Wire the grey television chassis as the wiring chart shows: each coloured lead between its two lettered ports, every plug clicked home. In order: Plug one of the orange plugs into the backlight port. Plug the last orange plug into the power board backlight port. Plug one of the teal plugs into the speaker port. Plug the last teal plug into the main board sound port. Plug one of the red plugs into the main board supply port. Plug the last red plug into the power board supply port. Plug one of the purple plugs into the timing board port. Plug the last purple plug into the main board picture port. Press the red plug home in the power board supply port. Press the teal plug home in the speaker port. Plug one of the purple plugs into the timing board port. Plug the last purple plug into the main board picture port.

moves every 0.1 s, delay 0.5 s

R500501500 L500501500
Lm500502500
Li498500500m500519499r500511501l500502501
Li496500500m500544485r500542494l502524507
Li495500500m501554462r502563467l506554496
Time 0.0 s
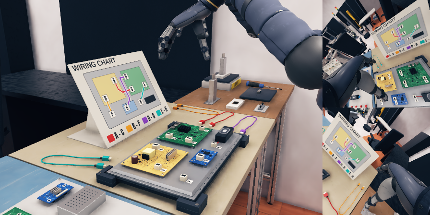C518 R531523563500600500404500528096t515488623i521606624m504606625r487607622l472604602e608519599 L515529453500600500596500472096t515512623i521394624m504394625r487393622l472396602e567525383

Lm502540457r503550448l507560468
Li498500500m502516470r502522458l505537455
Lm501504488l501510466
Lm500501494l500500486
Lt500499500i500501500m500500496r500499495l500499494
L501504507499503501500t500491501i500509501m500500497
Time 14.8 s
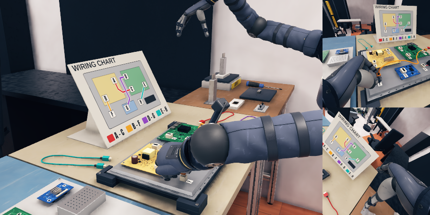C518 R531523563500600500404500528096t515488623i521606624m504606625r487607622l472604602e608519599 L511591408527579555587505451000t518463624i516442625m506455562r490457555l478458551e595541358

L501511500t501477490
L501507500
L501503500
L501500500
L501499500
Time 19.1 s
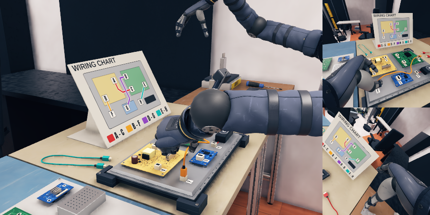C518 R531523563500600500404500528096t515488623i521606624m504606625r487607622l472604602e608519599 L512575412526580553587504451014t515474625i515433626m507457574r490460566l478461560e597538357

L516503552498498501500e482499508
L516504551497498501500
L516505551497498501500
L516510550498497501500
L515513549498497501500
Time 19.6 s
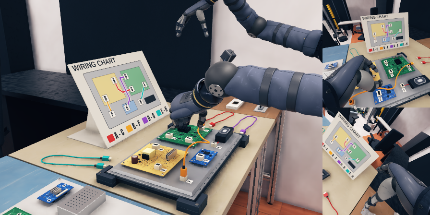C518 R531523563500600500404500528096t515488623i521606624m504606625r487607622l472604602e608519599 L520572439523584550589504454014t515474625i515433626m507457574r490460566l478461560e596538358

L514521546498498501500
L512529542498498501500
L510528532498498501500
L507521522
L504513511
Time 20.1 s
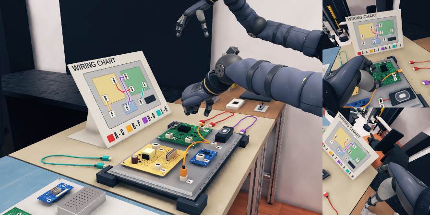C518 R531523563500600500404500528096t515488623i521606624m504606625r487607622l472604602e608519599 L528574467519586546590503457014t515474625i515433626m507457574r490460566l478461560e584539365

hold
hold
hold
hold
hold
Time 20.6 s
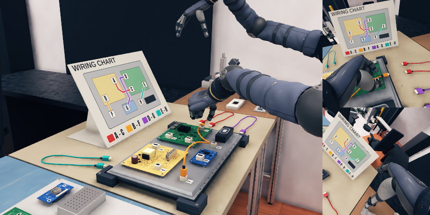C518 R531523563500600500404500528096t515488623i521606624m504606625r487607622l472604602e608519599 L534586487517588544591503460014t515474625i515433626m507457574r490460566l478461560e571545377

L499504505499499499500
L499508510e492500509
L499514513499500499500e491503511
L499516512500500499500e492504512
L500516508500500499500e495505508
L500512502
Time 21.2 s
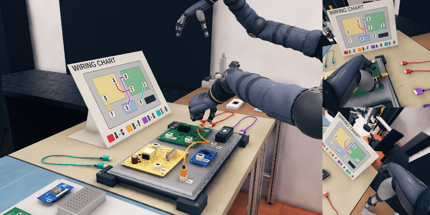C518 R531523563500600500404500528096t515488623i521606624m504606625r487607622l472604602e608519599 L535587488516588544591503460014t515474625i515433626m507457574r490460566l478461560e571546378

L501507500
hold
hold
Lt500495500i500505500
Lt500494500i500506500
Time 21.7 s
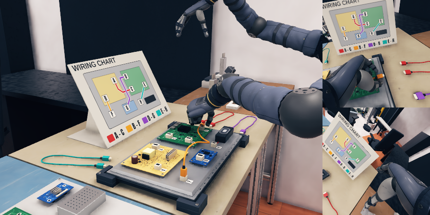C518 R531523563500600500404500528096t515488623i521606624m504606625r487607622l472604602e608519599 L534594493518588543592501460014t515474625i515433626m507457574r490460566l478461560e567548383

Li500506500
Lt499495500i500507500
Lt499495500i500507500
Lt500495500i501507500
Lt500494498i501507497
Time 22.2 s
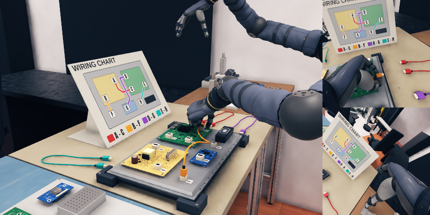C518 R531523563500600500404500528096t515488623i521606624m504606625r487607622l472604602e608519599 L534595493518588543592501460010t516471625i516435626m507457574r490460566l478461560e567549383

Lt501485494i503516493m500500498r500500498l501499498
Lt502478491i504522490m500500497r500500497
L500501500t501486495i502514495m500500497r500500497l501500497
Lt501490497i501511496m500500497r500500497l501500497
Lm500500497r500500497
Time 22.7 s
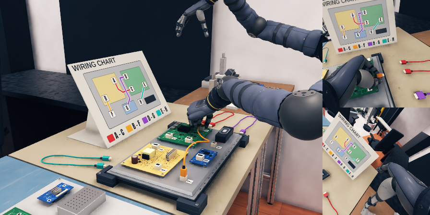C518 R531523563500600500404500528096t515488623i521606624m504606625r487607622l472604602e608519599 L534595493518588543592501460002t515466625i516442627m507457574r490460566l478461560e567549383

Lm500500497r500500497l500500498
Lm500500497r500500497l500500498
hold
L500499500m500500497r500499497l500499498
L500487499499500500500
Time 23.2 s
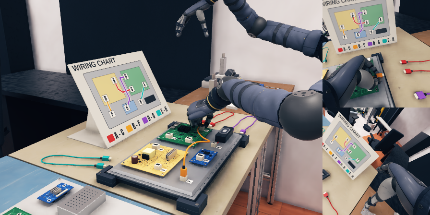C518 R531523563500600500404500528096t515488623i521606624m504606625r487607622l472604602e608519599 L534595493518588543592501460001t515466624i516443626m507457570r490460562l479461556e567549383

L498474497498500501500
L495466491493500504500m500499498r499499499l500499499
L492465484487501506500
L489466479484502507500t502488496i502512495r500499499l500499499
L487469475484502507500t502486495i502515494m500499499r500499499
L485476471484501507500t502483494i502517493
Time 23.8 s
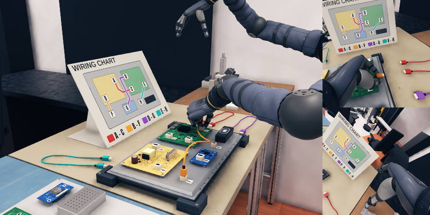C518 R531523563500600500404500528096t515488623i521606624m504606625r487607622l472604602e608519599 L534593493518589543592500460001t516466624i516443626m507457565r490459557l479460553e567548383

L483482468484501508500t501485495i502514495r500499499e504482495
L482489465484501508500t501488496i502512496e505485495
L481494464484501508500t501490497i502511497e506489494
L481498464484501508500i502511496
L481500463484501508500
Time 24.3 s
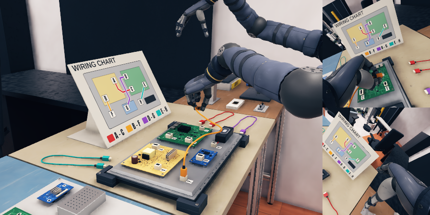C518 R531523563500600500404500528096t515488623i521606624m504606625r487607622l472604602e608519599 L529575483509597522591501458002t516466624i516443625m507455563r490458556l478458551e566537383

L481501463484501508500
L481502463484501508500
L481502463484501509500
L481502463485501509500
L481503463485501508500e509498491
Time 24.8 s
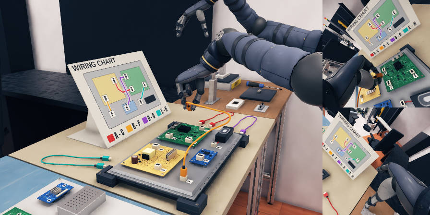C518 R531523563500600500404500528096t515488623i521606624m504606625r487607622l472604602e608519599 L518569463494600493590502456002t516466624i516443626m507455563r490457556l478458551e569531379

L482505464484501509500
L482510465484502509500
L484518467485502509500t502488496i502512496
L488528476485501509500t501489497i501511497
L493537486486501509500t501487496i502513495
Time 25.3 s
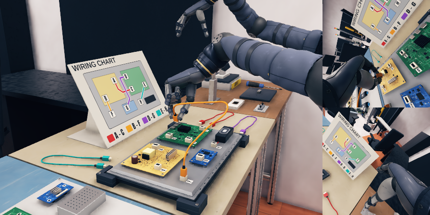C518 R531523563500600500404500528096t515488623i521606624m504606625r487607622l472604602e608519599 L507569441479591465589503454002t516466624i516443626m507455563r490457556l478458551e574532374

L497535494490501506500t502485495i503516494
L499527497t501487496i502514495
L500514499499500501500t501490497i502511496
hold
Li502511496
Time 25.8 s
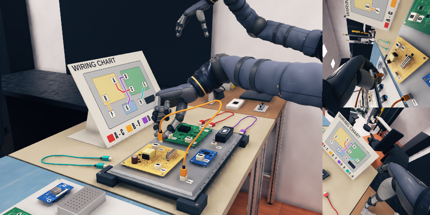C518 R531523563500600500404500528096t515488623i521606624m504606625r487607622l472604602e608519599 L498575423465573441587503451002t516466624i516443626m507455563r490457556l478458551e578534370

hold
L500501500
hold
L500502500500502500500
L500503500500505499500
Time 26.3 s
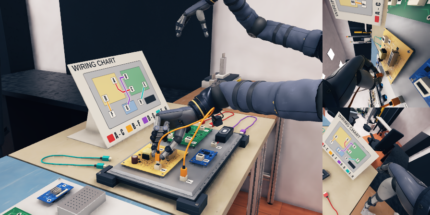C518 R531523563500600500404500528096t515488623i521606624m504606625r487607622l472604602e608519599 L497586420460565435587503450002t517466624i516443626m507455563r490457556l478458551e576539371

L500504500500505499500
L500504500
L500504500
L500504500501499501500e499498501
L500504500502498503500e499498501
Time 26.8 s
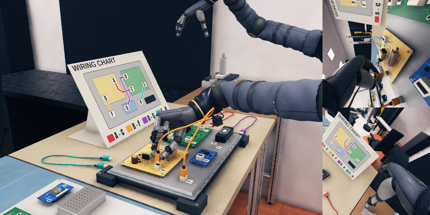C518 R531523563500600500404500528096t515488623i521606624m504606625r487607622l472604602e608519599 L497586421459565436586503449002t517466624i516443626m507455563r490457556l478458551e577539371

L500505499502497504500t501488496i502512495
L500506499502497504500t501486495i502515494
L501507499503496504500t502483494i503517493
L501507499t503481493i503519492
Lt505479492i504521491
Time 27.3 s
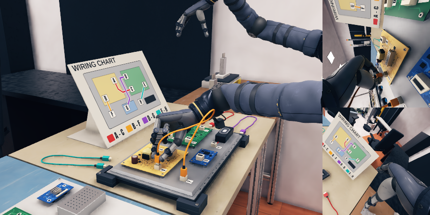C518 R531523563500600500404500528096t515488623i521606624m504606625r487607622l472604602e608519599 L497588421457565438584503446002t516466624i516443626m507455563r490457556l478458551e578539370

Lt505477491i504523490
Lt506477491
hold
L500506498t506479492i503525489
hold
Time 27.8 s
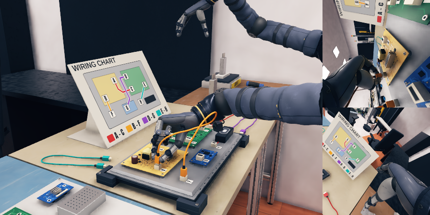C518 R531523563500600500404500528096t515488623i521606624m504606625r487607622l472604602e608519599 L497589421456565438586512451001t514465624i516443625m507455563r490457556l478458551e577540370

L500506498500499500500
L500506498
L500506497501498501500
L499507497
L499509497
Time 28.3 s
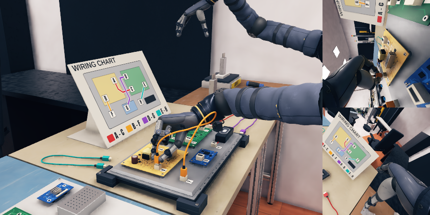C518 R531523563500600500404500528096t515488623i521606624m504606625r487607622l472604602e608519599 L497589421456565438586512451000t514464623i517442626m507455563r490457556l478458551e577540370

L500510497500499499500
L500511497
L499512498t508479491i505524489
L499513497
L500513497
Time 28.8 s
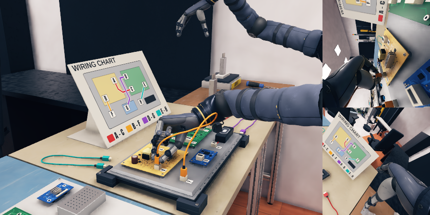C518 R531523563500600500404500528096t515488623i521606624m504606625r487607622l472604602e608519599 L497589420456564438587514453000t514464624i516443626m507455563r490457556l478458551e577540370

L500512497
L500508498
L500505498
L500502498
L500500498
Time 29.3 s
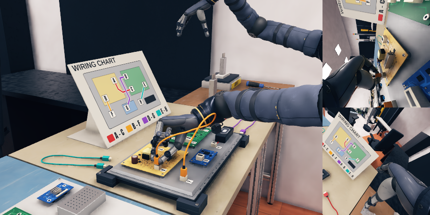C518 R532523563500600500404500528096t515488623i521606624m504606625r487607622l472604602e608519599 L496590420455564438587515453000t513464623i516442626m507455563r490457556l478458551e577540371

L500503498
L500505498
hold
hold
hold
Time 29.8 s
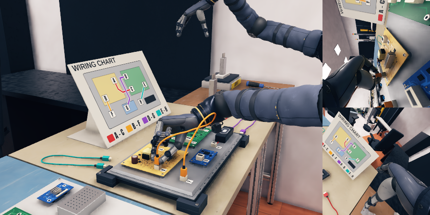C518 R531523563500600500404500528096t515488623i521606624m504606625r487607622l472604602e608519599 L497589420456565438587514453001t514464623i516443626m507455563r490457556l478458551e577540371

L500506499499500498500
L499507500499500497500
L499509500499500497500
L499511499
L499513498499500498500t508478492
L499516498
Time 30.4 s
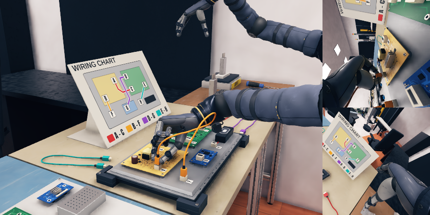C518 R531523563500600500404500528096t515488623i521606624m504606625r487607622l472604602e608519599 L497589420456565438587514453001t515465623i516443625m507455563r490457556l478458551e577540371

L499516497
L499517496t504478491
L499517496
hold
L498511496
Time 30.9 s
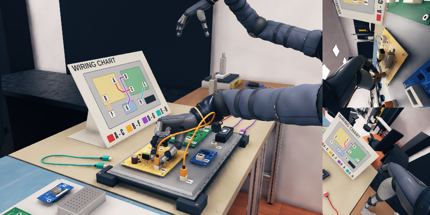C518 R532523563500600500404500528096t515488623i521606624m504606625r487607622l472604602e608519599 L497590420458565437587511453001t514464623i516443625m507455563r490457556l478458551e576540371

L499506497
L499503497
L499501497
L499503498t505479492
L499506498
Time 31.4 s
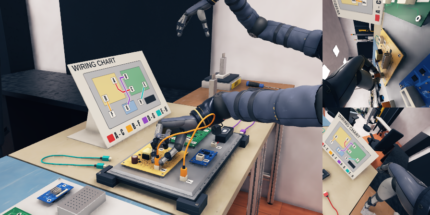C518 R532523564500600500404500528096t515488623i521606624m504606625r487607622l472604602e608519599 L497591421457564436587511453000t511464623i516443625m507455563r490457556l478458551e576541372

hold
hold
hold
L499502499500500500500
hold
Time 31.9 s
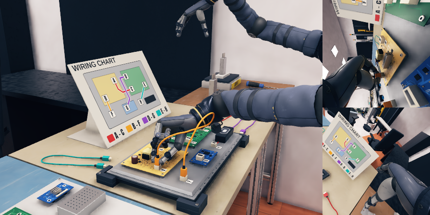C518 R531523563500600500404500528096t515488623i521606624m504606625r487607622l472604602e608519599 L497591421458565436588510453000t512464623i516443625m507455563r490457556l478458551e576541371

hold
hold
L500501500
hold
hold
hold
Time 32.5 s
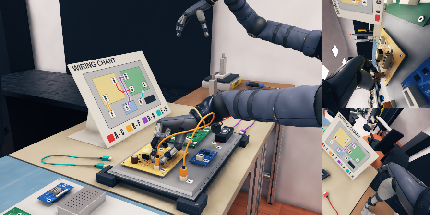C518 R531523563500600500404500528096t515488623i521606624m504606625r487607622l472604602e608519599 L497591421458565436587511453000t512464623i516443625m507455563r490457556l478458551e576541372

L499502499t502484495i503517493
L499504498t501495499i501505499
L499506497500500499500t500501500i500499500
Lt501502500i500498500
Lt501503500i500497500
Lt500504500i499495500m500500501r500500501
Lt501507500i499493499m500499504r500501502l500500503
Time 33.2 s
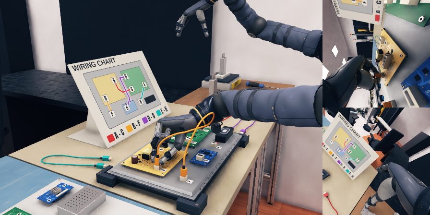C518 R531523563500600500404500528096t515488623i521606624m504606625r487607622l472604602e608519599 L497591421458565436587510453001t512465623i516443625m507455563r490457556l478458551e576541372

Lt502505501m500501507r500502506l500501504
Lt503503501i500497500m499502508r500501504l501502506
Lr500501506
Lm500500502r500501505l500500502
Lm500500502r500501503l500500502
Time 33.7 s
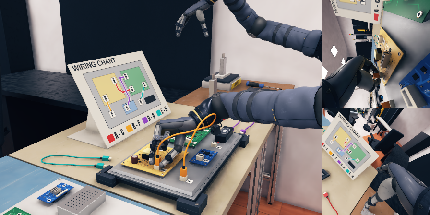C518 R531523563500600500404500528096t515488623i521606624m504606625r487607622l472604602e608519599 L496592420459565436588510453008t512469623i515437626m507455563r490457556l478458551e576541371

Lm500500502r500500502
Lm500500502
hold
Ll500501501
L501498501m500500501
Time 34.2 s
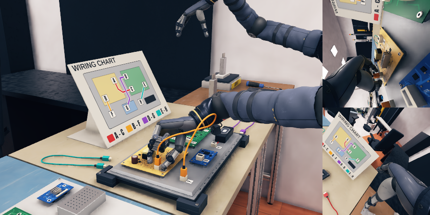C518 R531523563500600500404500528096t515488623i521606624m504606625r487607622l472604602e608519599 L496592420459565436588510453014t515473624i515433626m506457572r490460565l478460558e576541371

L504487506
L506476512501499500500
L504471515503495499500
L499472514505491497500
L492476511507488496500
L488482509509486495500
Re500497499 L486486509510485495500e482490522
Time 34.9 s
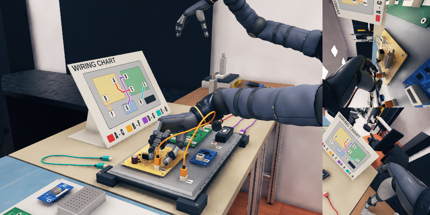C518 R531523563500600500404500528096t515488623i521606624m504606625r487607622l472604602e608519599 L497588422459565437588510453014t515473624i515433626m506457574r490460566l478461560e576540371

L484489510510485496500
L482492511510485498500
L481496512510485498500
L481498512510485498500
L481500512510485499500
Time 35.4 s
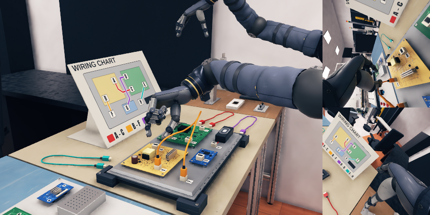C518 R531523563500600500404500528096t515488623i521606624m504606625r487607622l472604602e608519599 L495575428476575439596508472014t515473624i515433626m506457574r490460566l478461560e569537378

L482500512511485500500
L482501512511485501500
L482502511510485502500
L482502511510485502500
L482503511510485502500
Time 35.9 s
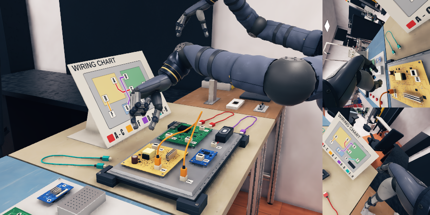C518 R531523563500600500404500528096t515488623i521606624m504606625r487607622l472604602e608519599 L486572435496587451600506502014t515473624i515433626m506457574r490460566l478461560e560535392

L482504511510486503500e493498524
L483505511510486504500e494499522
L484506511509485505500e495501523
L485509510509485505500e495502523
L485511509509485506500
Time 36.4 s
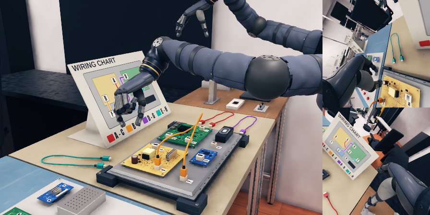C518 R531523563500600500404500528096t515488623i521606624m504606625r487607622l472604602e608519599 L476573442506595470595504532014t515473624i515433626m506457574r490460566l478461560e554536405

L487514508509485506500
L489517508509485506500
L491519507508485507500
L493520505507485508500
L494521504507485508500
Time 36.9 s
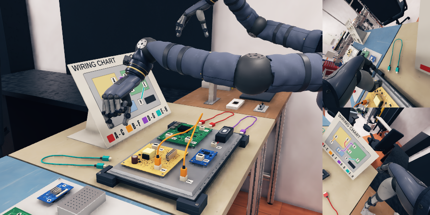C518 R531523563500600500404500528096t515488623i521606624m504606625r487607622l472604602e608519599 L467576448505599489582502557014t515473624i515433626m506457574r490460566l478461560e551537418

L495521504507486508500
L495521504507486509500
L495520504506486509500
L496519504504490506500
L497515503502494503500
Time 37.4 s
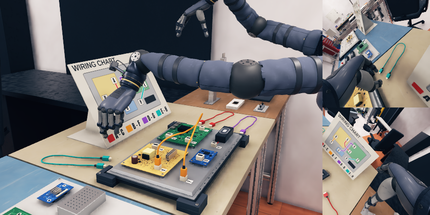C518 R531523563500600500404500528096t515488623i521606624m504606625r487607622l472604602e608519599 L461586452493600504562501578014t515473624i515433626m506457574r490460566l478461560e550541427

L498508502
L500503501
hold
hold
hold
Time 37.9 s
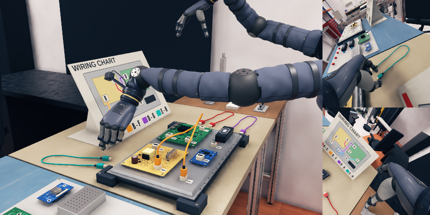C518 R531523563500600500404500528096t515488623i521606624m504606625r487607622l472604602e608519599 L458596455478597511543499590014t515473624i515433626m506457574r490460566l478461560e550548431

L499501499
L498504497
L497509494500500501500
L496514493
L496517493499500501500
L498515497
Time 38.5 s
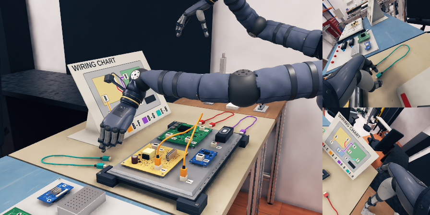C518 R531523563500600500404500528096t515488623i521606624m504606625r487607622l472604602e608519599 L458597455477597511542499591014t515473624i515433626m506457574r490460566l478461560e551549433

L500510499
L500505500
L500503500
hold
Lt500496500i500504500
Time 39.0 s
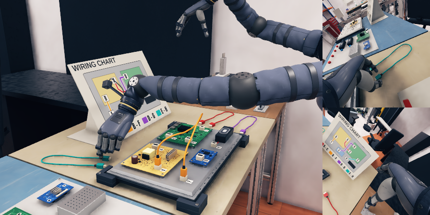C518 R531523563500600500404500528096t515488623i521606624m504606625r487607622l472604602e608519599 L456602452476597511542500591014t515473624i515433626m506457574r490460566l478461560e551551434

L500503500t500495500i500505500
Li500506500
Lt500495500i500506500
Lt500495500i501506500
Lt500495500i501506500
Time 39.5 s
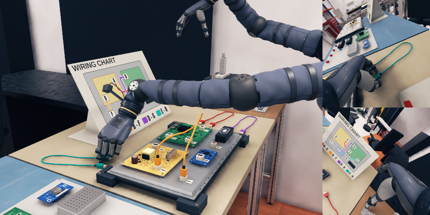C518 R531523563500600500404500528096t515488623i521606624m504606625r487607622l472604602e608519599 L456604452476596510542501591013t515473624i515433626m506457574r490460566l478461560e551552434

Lt499499500i500502500
Lt500490497i501510497m500500499r500500499l501500499
Lt501481493i503518492m500500497r500500497l501500497
Lt502475490i504523489
Lm500500497r500500497l501500497
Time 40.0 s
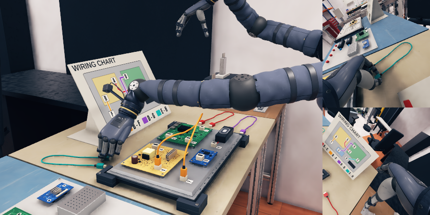C518 R531523563500600500404500528096t515488623i521606624m504606625r487607622l472604602e608519599 L456604452476596511542500591004t516468625i516441626m506457574r490460566l478461560e551552434

Lt503476490i504523489m500500497r500500497l501499497
Lm500500497r500500497
Lt505477491i502524489m500500497r500500497l500500498
Lm500500497r500500497l500500498
L500500500
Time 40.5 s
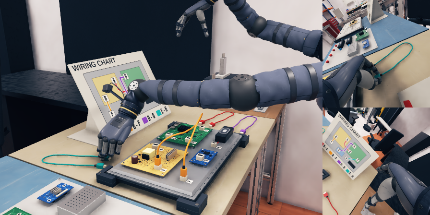C518 R531523563500600500404500528096t515488623i521606624m504606625r487607622l472604602e608519599 L456604452476596511542501591000t515466624i518444625m506457572r490460563l479461557e551552434

L500490500500502500500m500500497r499499498l500499498
L500476500500505500500t505480493i503521491m500500497e497486484
L500467499500510500500t505487496i501514495e498482475
L500464499500515500500t505489497i502511496m500499498r500499499l500499499
L501464499500518500500t504487496i502512495
